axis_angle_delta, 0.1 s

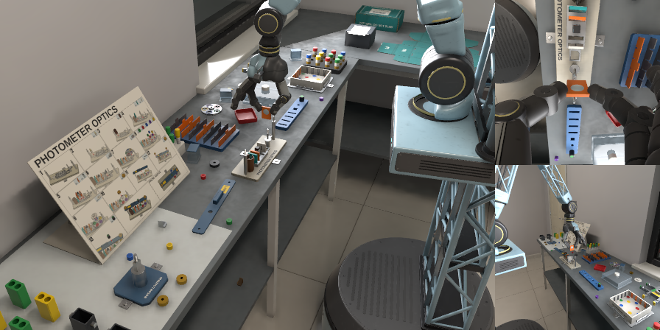R 549 -12 163, 4 -2 -100, 98 -18 4, 25, tips 0 -25 175, 30 95 176, 0 23 177, -30 98 175. Base. Camera 255 1297 888, 22 -79 -58, -97 -25 -1

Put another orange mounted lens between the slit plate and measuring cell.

position: 0.5 3.0 -1.4; rotation: 0.99 -0.09 -0.06 0.4; gripper: 1.0; thumb: 0.0 1.1 -0.3; index: 0.0 0.0 0.0; middle: 0.0 -1.6 -0.5; ring: 0.0 -0.3 0.1
base: 0.0 0.0 0.0
